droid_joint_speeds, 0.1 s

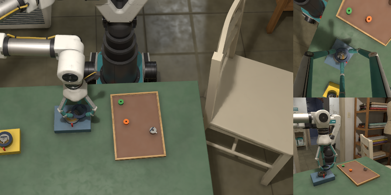R joints 103 54 -90 142 96 -90 85, 424 -146 78, 0 1 -100, 100 4 0, 51, tips 0 -32 199, 28 16 199, -28 17 199. Torso joints 252. Camera 1137 -8 1550, -46 6 -89, 3 100 5

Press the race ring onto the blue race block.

[-0.07, 0.08, -0.03, 0.03, -0.10, 0.02, -0.05, 0.79, 0.000, 0.000, 0.000, 0.000, 0.000, 0.000, 0.000, 0.000, 0.000, 0.000]
